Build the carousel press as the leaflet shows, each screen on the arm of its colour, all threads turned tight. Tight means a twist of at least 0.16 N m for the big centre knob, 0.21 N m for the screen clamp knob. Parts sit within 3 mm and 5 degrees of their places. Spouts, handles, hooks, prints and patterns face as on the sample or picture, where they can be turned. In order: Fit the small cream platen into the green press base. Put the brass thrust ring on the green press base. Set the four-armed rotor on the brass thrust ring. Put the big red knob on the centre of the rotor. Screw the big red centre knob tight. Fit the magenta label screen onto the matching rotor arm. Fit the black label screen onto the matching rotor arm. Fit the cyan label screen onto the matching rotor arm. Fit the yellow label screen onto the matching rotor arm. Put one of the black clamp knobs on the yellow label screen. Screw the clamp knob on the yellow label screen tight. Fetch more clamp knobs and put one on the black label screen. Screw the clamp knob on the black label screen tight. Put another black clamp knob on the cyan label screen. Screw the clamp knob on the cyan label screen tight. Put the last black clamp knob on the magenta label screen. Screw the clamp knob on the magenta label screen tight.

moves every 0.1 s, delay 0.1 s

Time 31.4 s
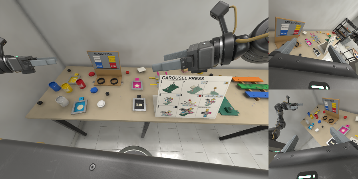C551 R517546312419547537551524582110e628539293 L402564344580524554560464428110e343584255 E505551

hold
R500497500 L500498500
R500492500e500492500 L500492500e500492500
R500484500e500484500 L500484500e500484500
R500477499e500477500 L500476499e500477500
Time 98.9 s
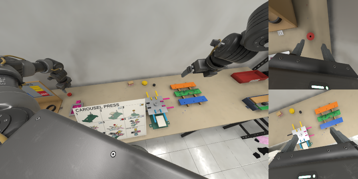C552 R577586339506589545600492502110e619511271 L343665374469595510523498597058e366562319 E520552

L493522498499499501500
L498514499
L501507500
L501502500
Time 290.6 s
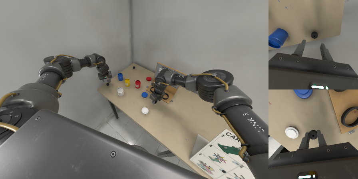C552 R540670345499600499584501555027e573568304 L428666405486594530407498463051e401575341 E520552

L495523504501491499500
L499519502
L500511500
hold
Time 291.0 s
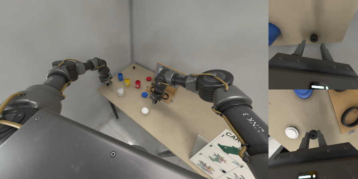C552 R540670345499600499584501555027e573568304 L426675407484594530412500452051e406582341 E520552

hold
hold
L500500500
hold
hold
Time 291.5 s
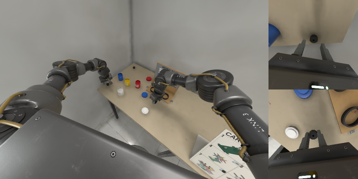C552 R540670345499600499584501555027e573568304 L426675407484594530412500452051e406582341 E520552

hold
L500501499500498500500
L501503499501496500500
L501507499501495500500
L501511499500496501500
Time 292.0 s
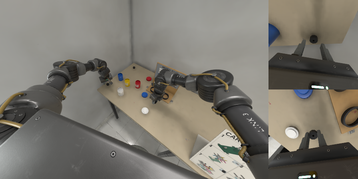C552 R540670345499600499584501555027e573568304 L426676407483594530414501449051e407583341 E520552

L501513499
L501512499500499500500
L500507500
hold
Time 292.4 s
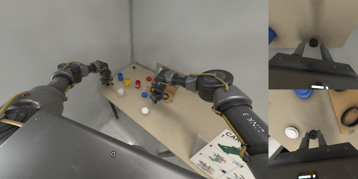C552 R540670345499600499584501555027e573568304 L426681406481594529415500447051e409585341 E520552

L500500499
L500500499500500500460
L500500500500500500460
L500500500500500500460
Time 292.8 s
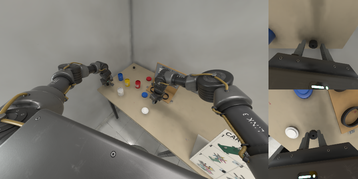C552 R540670345499600499584501555027e573568304 L426681406482594529416500446050e410586341 E520552

L500500500500500500465
hold
hold
L501499499
L501493499
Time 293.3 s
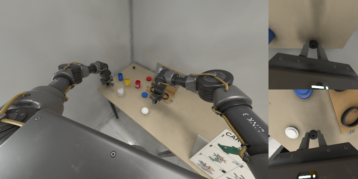C552 R540670345499600499584501555027e573568304 L426681406482594529416500446027e410586341 E520552

L500486500
L499476500e492484503
L500471500e491481503
L500475500
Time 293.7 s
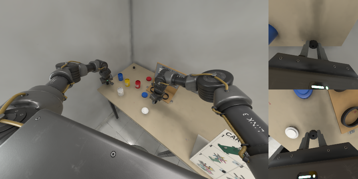C552 R540670345499600499584501555027e573568304 L426675406482594529416500446027e406581341 E520552

L500484500
L500492500
hold
hold
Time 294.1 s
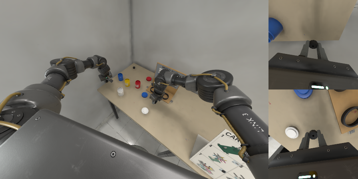C552 R540670345499600499584501555027e573569304 L426669406482594529416500446027e405578342 E520552

hold
R501495498502497500500 L505498497500504500500
R503489496504492500500 L511494494500510500500
R506480492506486499500 L520488489499517500500
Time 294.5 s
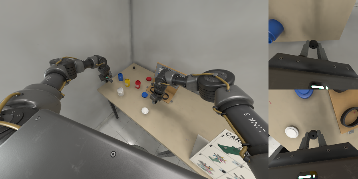C552 R541668344500600502581499559027e576567303 L428668405483594530412500452027e404578341 E520552

R508472488508481499500 L528483485499524500500
R508467486509477499500 L535480482500529500500
R509465486510475498500 L538478480500533501500e489485499
R509465486510475497500 L540477479500534502500
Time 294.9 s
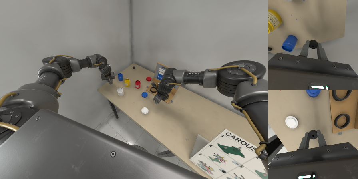C552 R543657340499599513563490577027e585558302 L439662400494594534402499483027e400575340 E520552

R509465486510475496500 L540477479501534503500
R509466486510475495500 L539477478501533505500
R509468487510477495500 L540476477501533507500
R507473489508481496500 L540476477501532508500
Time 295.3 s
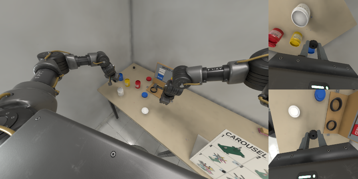C552 R547643334498596527531474592027e595544298 L455652391505593535405493530027e399569341 E520552

R506480492505486496500 L540476478501532509500e521483511
R503489496503492498500 L540476478501533509500e524482511
L539476478501533509500e526479511
R500500500500500500500 L539477478502532508500e527475510
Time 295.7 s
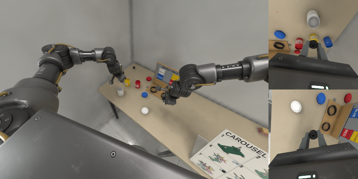C552 R549636332497594534514467593027e600536295 L471642382509594534430482569027e406563345 E520552

L539476478503532508500e528473510
L539476478504532507500e531470508
L539476477504532507500e530469505
Re498498501 L539476478505532507500e532473503
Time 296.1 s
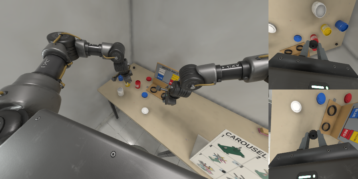C552 R549636332497594534514467593027e600536295 L487632373514593533470472591027e418552349 E520552

L539476478506532507500
L539476478506532506500
L537478478506530506500
L534479481506527505500
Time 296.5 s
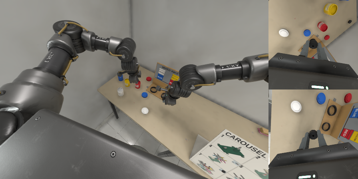C552 R549636332497594534514467593027e600536295 L503623364521592533516464592027e430543350 E520552

L529483484506523505500
L520488489504516503500
L511493494502509501500
L504497498501504500500
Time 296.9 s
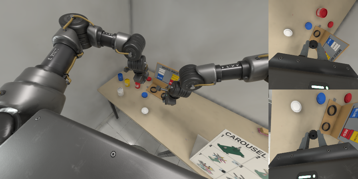C552 R549636332497594534514467593027e599536295 L513617358524591533543459581027e440538350 E520552

R499500500 L501499499
hold
hold
hold
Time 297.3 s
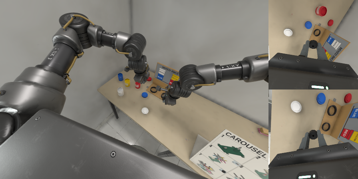C552 R549636332497594534514467593027e600536295 L514616357525591533545459579027e441537349 E520552

hold
hold
B497500494
B492500483
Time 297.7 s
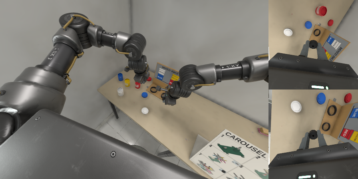C552 R549636331497594533514467593027e600536295 L514616357525591533545459580027e441537349 E520552

B487500469
R502499497 B482501457
L502498497 B477501445
R502499497 L503498497 B473502438
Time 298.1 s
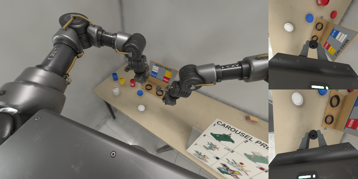C552 R549637331497594533514467593027e599536298 L514617357525591533545459580027e438537349 E520552

B469502431
R500499499 B467502426
B466502423
L499500499500501500500 B466503421
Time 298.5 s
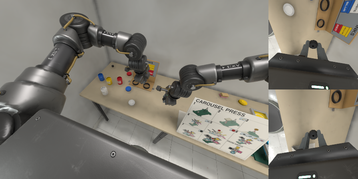C552 R549636331497594533514467593027e600536295 L515616357525591533545459580027e441537349 E520552

L500500499 B466503423
B467502426
B470502434
B473502439
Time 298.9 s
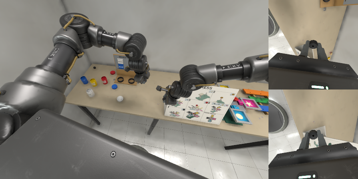C552 R549636332497594534514467593027e598536299 L514616358525591533545459579027e438537350 E520552

B477502447
R499500500 L499500500 B483501460
R499501502 B487501471
L498501503 B492501483
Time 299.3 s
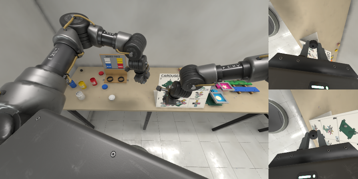C551 R549636332497594534514467593027e600536296 L514616358525591533545459579027e440537350 E520552

B497501492
R498500501 L497500501500499500500 B501501493
B503501485
B504500475
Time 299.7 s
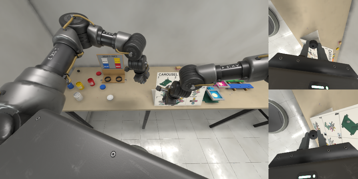C552 R549636331497594534514467593027e600536295 L514616357525591533545459580027e442537349 E520552

L504500500 B505500466
B505500458
B506500450
R501499499 L500500499 B508500444
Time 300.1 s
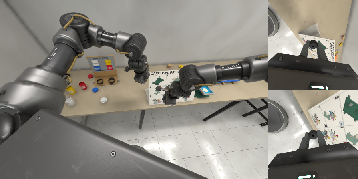C552 R549636332497594534514467593027e598536297 L514616358525591533545459580027e438537348 E520552

L500500499 B509500438
R501500500 L501500500500501500500 B510500431
B510500426
B511500422
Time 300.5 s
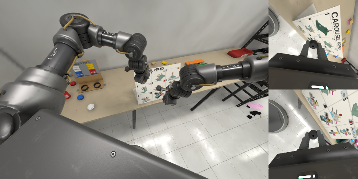C552 R549636331497594534514467593027e598536297 L515616357525591533545459579027e438537347 E520552

B511500418
B512500416
L500500499 B512499412
R500500499500501500500 L501500499 B512499412
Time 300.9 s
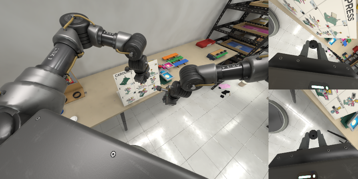C552 R549636331497594534514467593027e600536295 L515616357525591533545459579027e441537349 E520552

B512499413
B512499414
R500499499 B512499415
B512500419
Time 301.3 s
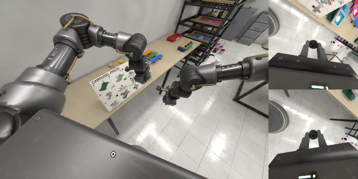C552 R549636331497594533515467593027e600536295 L515616357525591533545459579027e441537349 E520552

B511500425
B510500428
R499499500 B509500434
L499499499 B508500441
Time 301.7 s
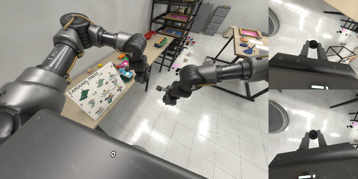C552 R549636331497594533515467593027e598536297 L515616357525591533545459579027e438537347 E520552

B508500447
R499500500 B507500456
L498500500 B505500464
R498500500 B504500472
